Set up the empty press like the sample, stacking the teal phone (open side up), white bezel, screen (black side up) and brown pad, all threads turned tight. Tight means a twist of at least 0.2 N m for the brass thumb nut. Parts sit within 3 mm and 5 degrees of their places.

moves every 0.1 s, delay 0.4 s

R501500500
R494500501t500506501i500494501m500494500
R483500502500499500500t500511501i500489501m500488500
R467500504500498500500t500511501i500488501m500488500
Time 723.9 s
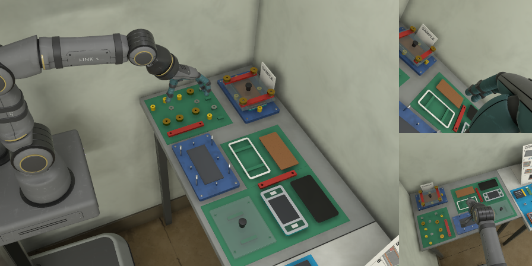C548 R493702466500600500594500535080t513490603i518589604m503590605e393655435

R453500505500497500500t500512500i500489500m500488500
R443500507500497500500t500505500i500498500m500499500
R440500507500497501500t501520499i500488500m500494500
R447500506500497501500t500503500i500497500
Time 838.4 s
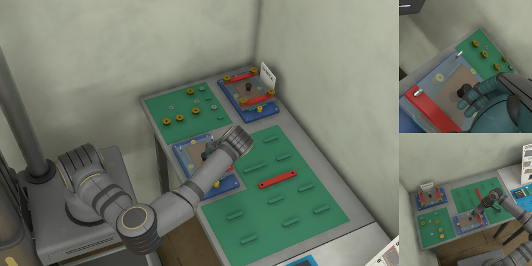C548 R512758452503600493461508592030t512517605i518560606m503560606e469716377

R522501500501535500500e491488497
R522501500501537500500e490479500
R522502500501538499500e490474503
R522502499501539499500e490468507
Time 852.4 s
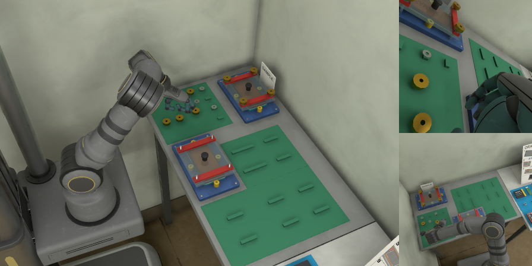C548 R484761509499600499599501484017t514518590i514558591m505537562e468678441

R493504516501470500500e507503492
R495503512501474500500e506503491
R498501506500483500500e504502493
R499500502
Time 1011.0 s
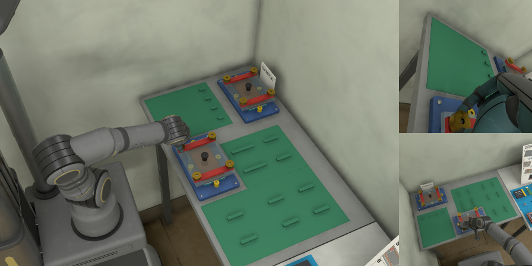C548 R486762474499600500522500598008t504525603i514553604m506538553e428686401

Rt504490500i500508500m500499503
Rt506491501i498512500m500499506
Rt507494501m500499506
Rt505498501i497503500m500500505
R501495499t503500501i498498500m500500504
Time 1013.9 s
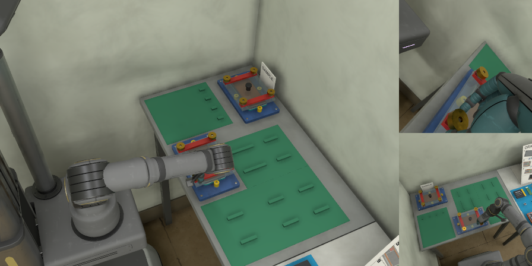C548 R499761446500600500457500591015t513520604i513559605m506536562e445694392

Rt503526490i505475490m500500498
Rt505537480i507464480m500500497
hold
Rt505537480i508464480m500500497
Rt505536481
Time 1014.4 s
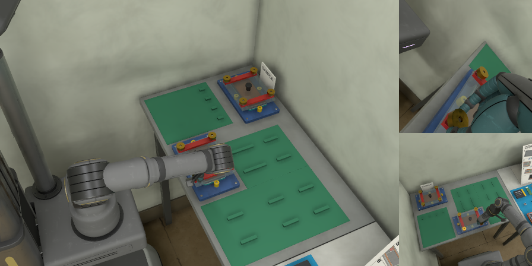C548 R499761446500600500457500591010t513523604i513556605m506536562e444694392

Rm500500497
hold
R501500500500503500500
R501500500500511500500t505537480m500500498
R501500500500517500500
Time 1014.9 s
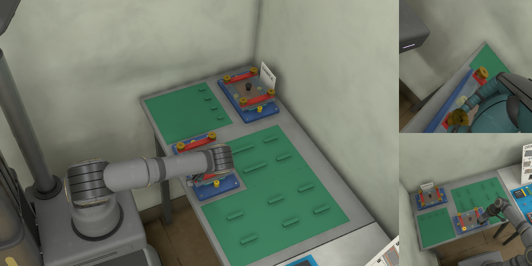C548 R499761446500600500457500590008t513525604i513555605m506536557e445694392

R501500500500519500500
R500500500500518500500m500501498
R500500500500517500500
R501500500500516500500
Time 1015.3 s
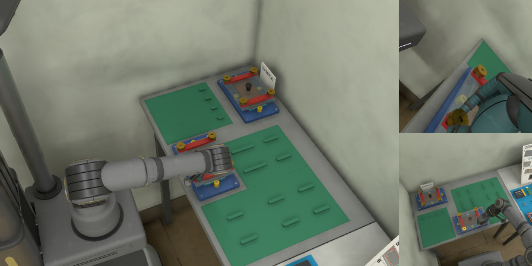C548 R499762446500600500464500593008t513525604i513555605m506536555e443693392

R501500500500516500500
R501500500500516500500
R501499500500516500500
R501500500500516500500
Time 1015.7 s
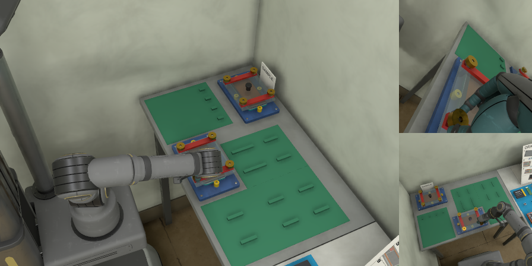C548 R499762446500600500486500599009t513525604i513555605m506537553e437691393

R501500500500516500500
R501500500500516500500
R501500500500516500500
R501499500500516500500
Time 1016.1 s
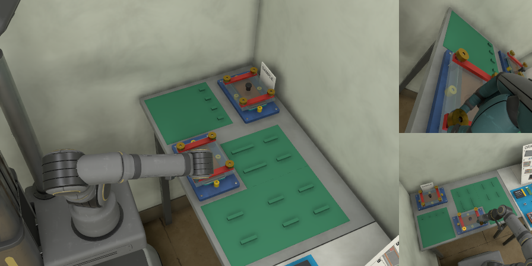C548 R499762446500600500506500600009t513525604i513555605m506537553e431690395

R501499500500516500500
R501500500500516500500
R501500500500516500500
R501500500500515500500
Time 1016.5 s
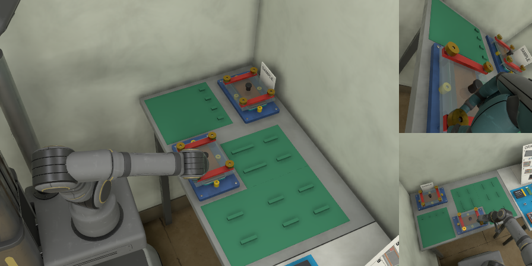C548 R499762446500600500526500597009t513525604i513555605m506537553e426689396

R501500500500516500500
R501499500500516500500
R501499500500516500500
R501500500500516500500
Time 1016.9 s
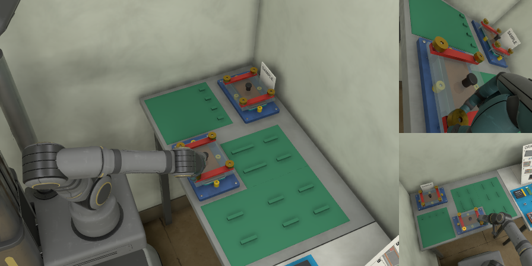C548 R499762446500600500544500590009t513525604i513555605m506537553e421688398

R501500500500516500500
R501500500500516500500
R501499500500516500500
R501499500500514500500
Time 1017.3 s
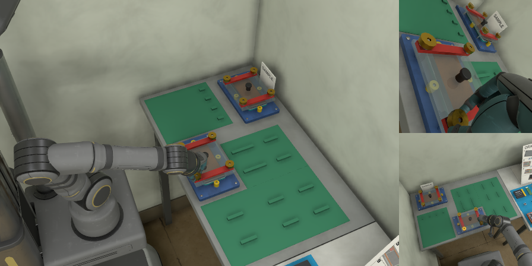C548 R499762446500600499561500579009t512525604i513555605m506537553e416688401

R501500500500509500500
hold
hold
hold
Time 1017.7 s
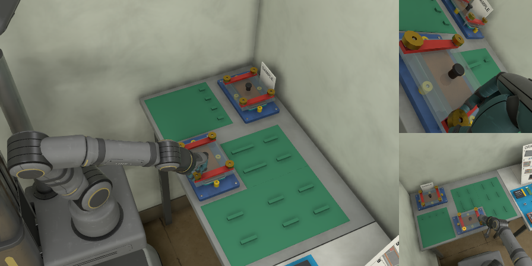C548 R499762446500600499575500566009t511525604i513555605m506537553e412687404

Rt506524491i504477491
Rt501504499i501496499
Rt500499500i501501500
Rt500499500i501501500
Rt500499500i500502500
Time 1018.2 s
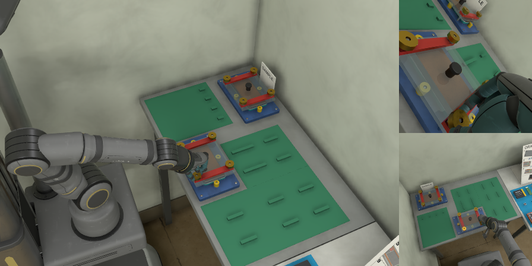C548 R498762446500600500579500562009t510525604i513554605m506537553e410687406

Rt500498500i500502500
Rt500492499i499508500m500499503
Rt502491500i500508500m500499506
Rt502494500i500505500m499499507
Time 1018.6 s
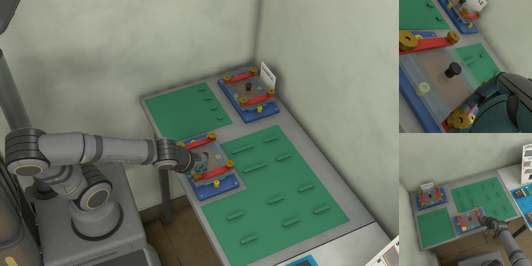C548 R499762446500600500579500562013t510522604i513557605m506537553e410687406

Rt502498500i500501500
Rt501501500i500499500m500500504
hold
R501500500500496500500
